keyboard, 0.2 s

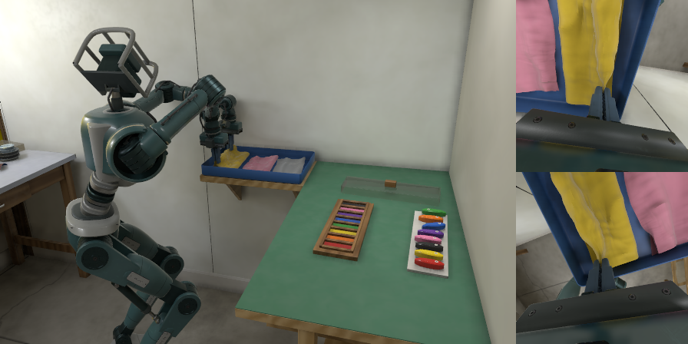R -188 597 1695, 6 99 14, 91 1 -41, 2. L -144 600 1870, 0 100 0, -92 -1 38, 2. Base. Camera 658, -1 36 93, 100 3 0

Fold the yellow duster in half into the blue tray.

R> a7 f7 w1 x2 L> a8 f7 w2 q1 z3
